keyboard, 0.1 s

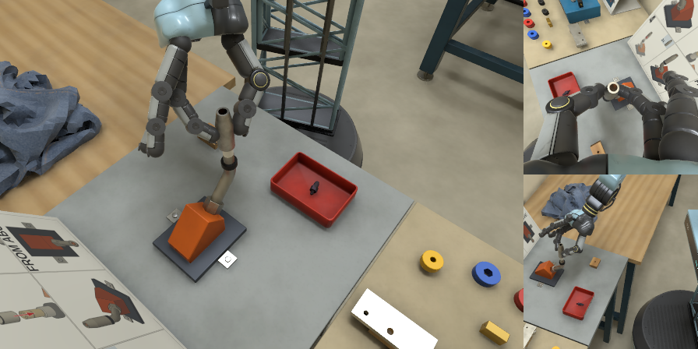R -47 363 351, 21 72 -66, -92 -7 -38, 16, tips 0 -21 174, 30 95 176, 0 19 177, -30 102 174. Camera 564, 1 80 59, 100 -1 0

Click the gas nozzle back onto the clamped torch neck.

> a1 f3 x15
